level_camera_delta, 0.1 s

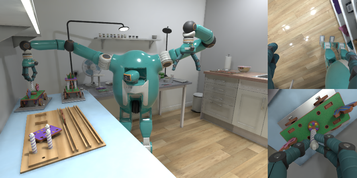R -755 215 1138, 0 100 0, -25 0 -97, 6, tips 0 -12 146, 12 12 147, -12 11 147. L 318 115 958, 0 100 0, -100 0 3, 126, tips 0 75 145, 12 -74 147, -12 -74 147. Base. Camera 414, 0 25 97, 100 0 0

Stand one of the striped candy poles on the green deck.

R482505514501483501494t500505498i500496499m500497499 L500500500 B500500500
